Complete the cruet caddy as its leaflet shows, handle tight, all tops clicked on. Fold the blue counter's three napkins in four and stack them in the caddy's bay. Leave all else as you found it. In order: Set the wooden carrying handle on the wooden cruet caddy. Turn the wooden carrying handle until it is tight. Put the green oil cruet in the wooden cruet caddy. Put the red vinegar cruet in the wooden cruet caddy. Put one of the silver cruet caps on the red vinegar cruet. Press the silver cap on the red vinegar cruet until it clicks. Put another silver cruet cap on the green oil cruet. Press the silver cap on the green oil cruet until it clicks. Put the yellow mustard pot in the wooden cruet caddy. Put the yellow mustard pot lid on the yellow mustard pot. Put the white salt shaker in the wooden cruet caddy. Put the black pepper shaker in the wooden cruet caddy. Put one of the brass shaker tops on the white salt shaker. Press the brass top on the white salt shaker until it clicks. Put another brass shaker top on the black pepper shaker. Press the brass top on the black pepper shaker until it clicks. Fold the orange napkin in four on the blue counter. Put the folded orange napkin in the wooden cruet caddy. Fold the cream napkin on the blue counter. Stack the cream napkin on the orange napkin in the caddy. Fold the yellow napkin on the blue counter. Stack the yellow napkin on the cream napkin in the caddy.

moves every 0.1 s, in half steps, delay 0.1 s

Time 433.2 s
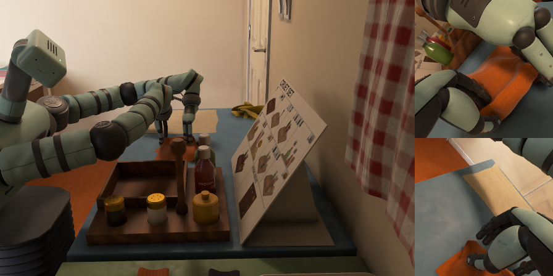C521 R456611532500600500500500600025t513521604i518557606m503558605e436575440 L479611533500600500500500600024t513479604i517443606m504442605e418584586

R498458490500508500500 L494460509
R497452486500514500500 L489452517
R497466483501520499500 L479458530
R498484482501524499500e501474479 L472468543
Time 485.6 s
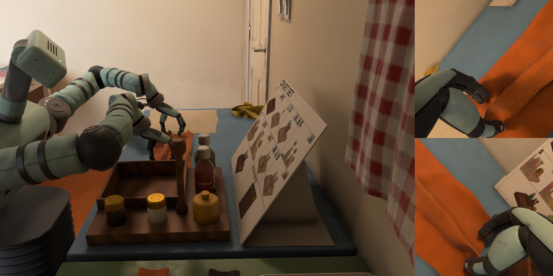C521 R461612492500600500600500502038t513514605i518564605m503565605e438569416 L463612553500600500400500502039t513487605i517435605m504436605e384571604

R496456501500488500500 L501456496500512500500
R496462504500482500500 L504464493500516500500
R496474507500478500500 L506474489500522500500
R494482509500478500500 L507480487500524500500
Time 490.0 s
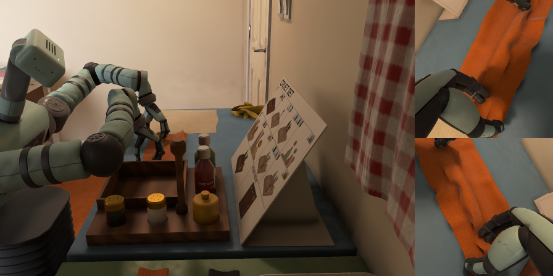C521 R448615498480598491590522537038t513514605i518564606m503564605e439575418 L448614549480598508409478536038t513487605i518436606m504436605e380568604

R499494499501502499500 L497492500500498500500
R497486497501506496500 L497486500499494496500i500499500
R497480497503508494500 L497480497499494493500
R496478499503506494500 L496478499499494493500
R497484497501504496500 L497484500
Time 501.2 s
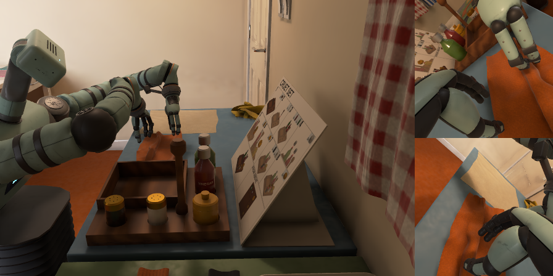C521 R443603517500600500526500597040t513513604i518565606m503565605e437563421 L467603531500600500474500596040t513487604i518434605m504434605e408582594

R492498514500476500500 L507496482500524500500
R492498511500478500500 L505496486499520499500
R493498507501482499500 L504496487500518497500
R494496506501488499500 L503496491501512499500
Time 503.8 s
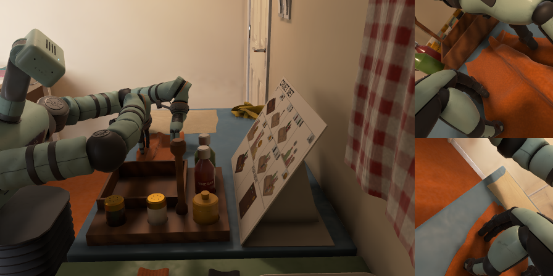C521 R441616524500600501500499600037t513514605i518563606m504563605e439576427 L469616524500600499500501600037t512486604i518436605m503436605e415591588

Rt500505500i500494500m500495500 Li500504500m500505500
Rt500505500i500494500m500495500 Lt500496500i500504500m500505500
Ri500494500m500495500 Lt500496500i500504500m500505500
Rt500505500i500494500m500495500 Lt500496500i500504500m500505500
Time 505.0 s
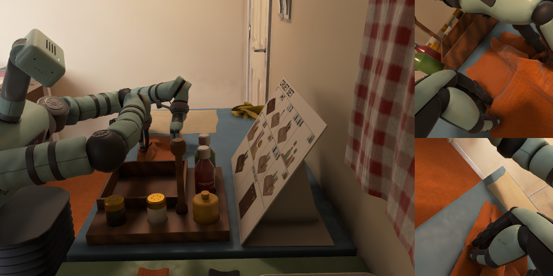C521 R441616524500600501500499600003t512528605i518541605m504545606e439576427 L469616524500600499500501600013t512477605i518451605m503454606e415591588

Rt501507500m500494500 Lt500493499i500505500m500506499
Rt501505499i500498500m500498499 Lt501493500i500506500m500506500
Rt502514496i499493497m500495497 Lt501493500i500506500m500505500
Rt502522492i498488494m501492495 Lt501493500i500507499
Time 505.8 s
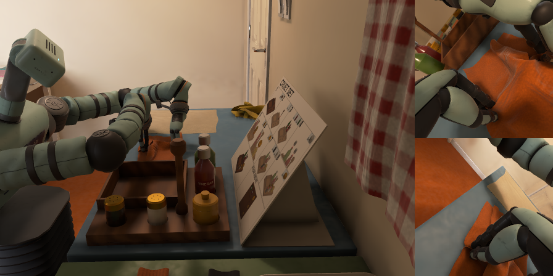C521 R441616524500600501500499600000t512529606i518538604m504543606e439576427 L469616524500600499500501600000t512471605i518458606m504461606e415591588

hold
Li497514493
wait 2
R499492499 L500492500
R499480499 L499480499503500500500
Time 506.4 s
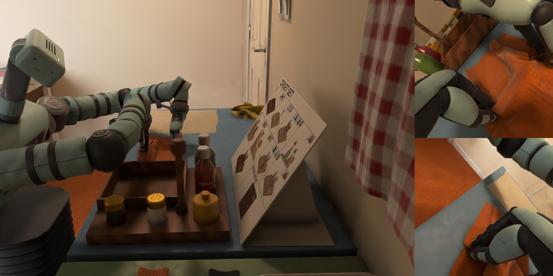C521 R441616524500600501500499600000t512529606i518538604m504542606e439576427 L469616524500600499500501600000t511470605i518458605m505461606e415591588

R499466499500500500500 L499466499
R496456499 L497456497
R496454496497500500500 L496454496
R497454494 L497454494
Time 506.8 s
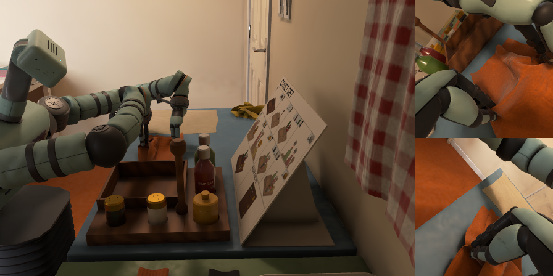C521 R441609524500600501500499600000t512529605i518538604m504542606e438571428 L469609524500600500500500600000t511470605i518458605m505461606e416586587

R497452494 L500452494
R499450493 L499450493
R498446490 L497448489
R498444487 L498444487
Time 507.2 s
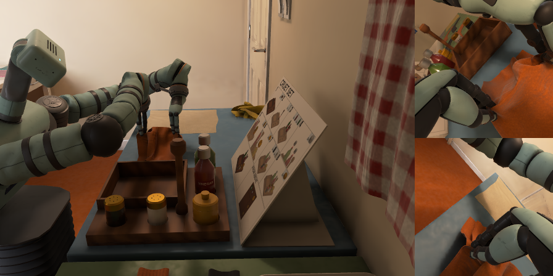C521 R441598522500600500499500600000t512530605i518538604m504542606e437565427 L469598523500600500500500600000t511470605i518458605m505461606e418581585

R500442486 L498442487
R498444484 L497444486
R497444486 L498444484
R498444482 L498444482
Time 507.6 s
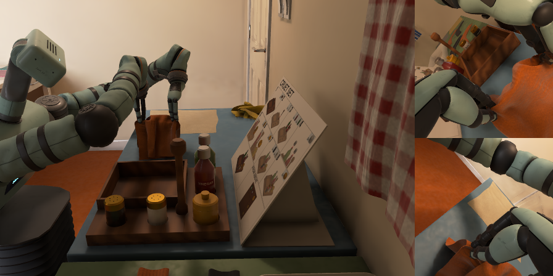C521 R441586520500600500499500600000t512530605i518538604m504542606e435558426 L469586520500600500500500600000t511470605i518458605m505461606e420574581

R498448476 L498448476
R498452470 L498452467
R500458460 L500458460
R498466453 L499464455
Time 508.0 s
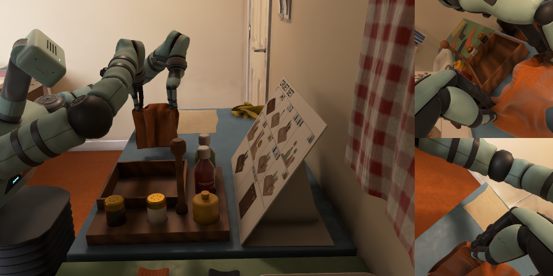C521 R442575514500600500500500600000t512530605i518538604m504542606e433554421 L469575514500600500500500600000t511470605i518458605m505461606e424568575

R499472449 L498472451
R498474448e494490455 L498476448
R498480451 L498480451
R498482459 L497482458
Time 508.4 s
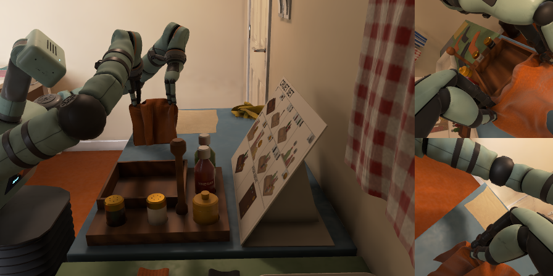C521 R442570503500600500500500600000t512530605i518538604m504542606e432551412 L470570503500600500500500600000t511470605i518458605m505461606e428564567

R498486470 L497486469
R498490479 L498490479
R497494489
R499496496 L497496497
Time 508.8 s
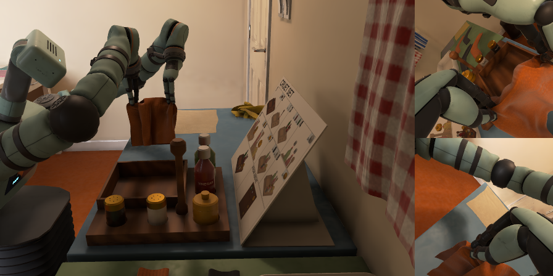C521 R442567497500600500500500600000t512530605i518538604m504542606e431550408 L470567497500600500500500600000t511470605i518458605m505461606e429563563

hold
hold
hold
hold
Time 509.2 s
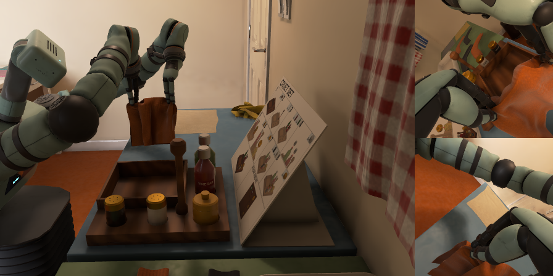C521 R442567497500600500500500600000t512530605i518538604m504542606e431550408 L470567497500600500500500600000t511470605i518458605m505461606e429563563

hold
hold
hold
hold
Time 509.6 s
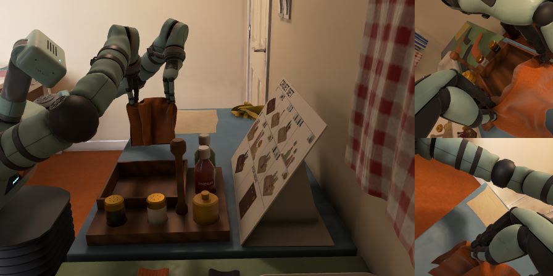C521 R442567497500600500500500600000t512530605i518538604m504542606e431550408 L470567497500600500500500600000t511470605i518458605m505461606e429563563

hold
hold
hold
hold
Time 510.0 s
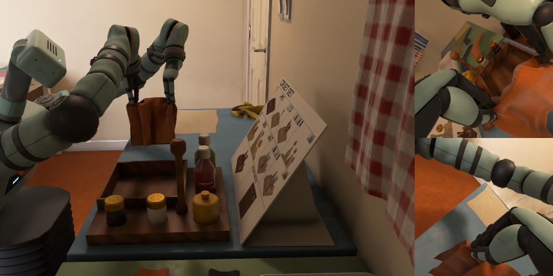C521 R442567497500600500500500600000t512530605i518538604m504542606e431550408 L470567497500600500500500600000t511470605i518458605m505461606e429563563

hold
hold
hold
hold
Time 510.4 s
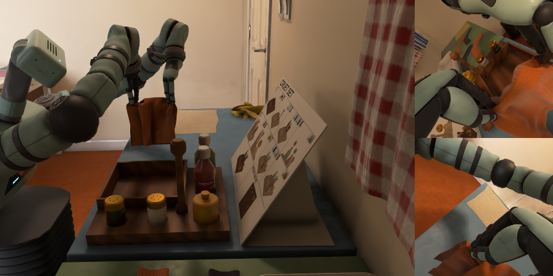C521 R442567497500600500500500600000t512530605i518538604m504542606e431550408 L470567497500600500500500600000t511470605i518458605m505461606e429563563

R497504489 L498502490
R498510479 L498510479
R498516467 L500518466
R501522459 L498522459
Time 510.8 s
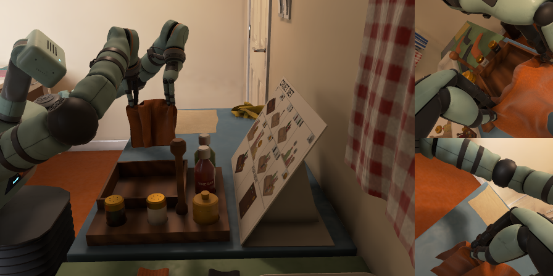C521 R442569494500600500500500600000t512530605i518538604m504542606e432552403 L470569494500600500500500600000t511470605i518458605m505461606e430564561

R501524456 L498524456
R498524456 L499524458
R498524459 L499524458
R498524459 L498524459
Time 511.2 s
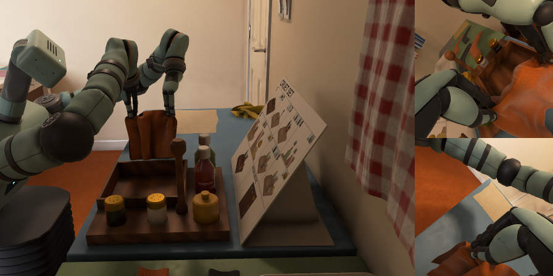C521 R442575485500600500500500600000t512530605i518538604m504542606e431557394 L470575485500600500500500600000t511470605i518458605m505461606e433568556

R498524462 L498524462
R500526463 L497526463
R498526465 L498526465e508512477
R498524465 L498524465
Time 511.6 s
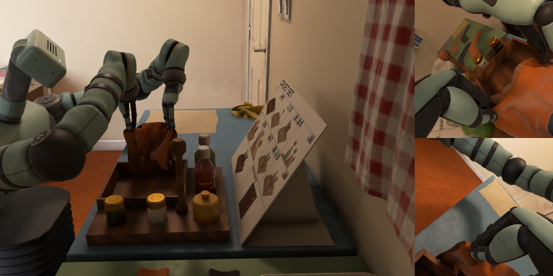C521 R443582476500600500500500600000t512530605i518538604m504542606e429562385 L470582476500600500500500600000t511470605i518458605m505461606e435570552

R497524466 L498522467
R498526467 L497526469
R500524469 L497526469
R498522470 L497524469
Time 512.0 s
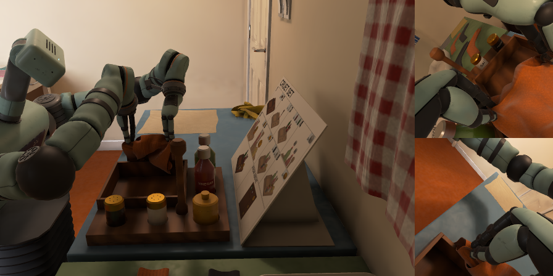C521 R443588469500600500500500600000t512530605i518538604m504542606e426566378 L470588469500600500500500600000t511470605i518458605m505461606e437573547

R497522469 L498522470
R497520469 L498520470
R497520472 L497520472
R498520473 L497518475
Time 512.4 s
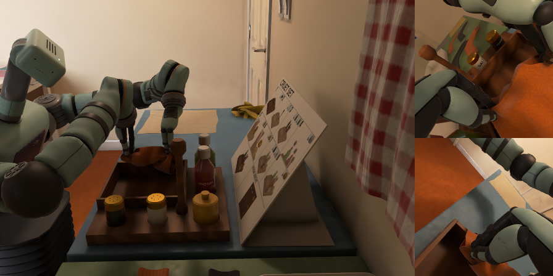C521 R443593462500600500500500600000t512530605i518538604m504542606e423570371 L471594462500600500500500600000t511470605i518458605m505461606e438576542

R498518473 L498518473
R498518473 L498518473
R497518475 L497518475
R498518476 L497518475
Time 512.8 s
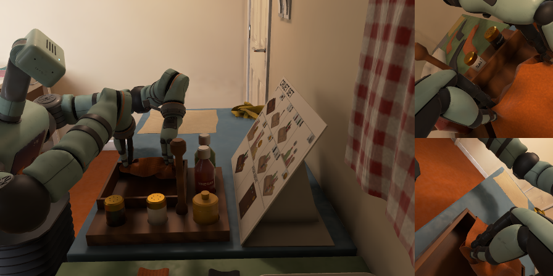C521 R443598455500600500500500600000t512530605i518538604m504542606e419573366 L471598456500600500500500600000t511470605i518458605m505461606e439578538

R498518476 L497518475
R497516475 L497516475
R497514475 L498514476
R498514476 L497514477
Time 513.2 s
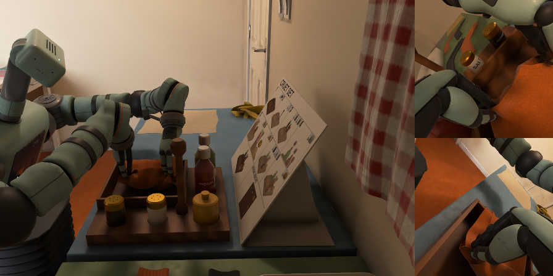C521 R443603450500600500500500600000t512530605i518538604m504542606e415575361 L471603450500600500500500600000t511470605i518458605m505461606e439581533

R500512477 L497512477
R498510479 L497510477
R497510480 L497510480
R497510480 L497510480
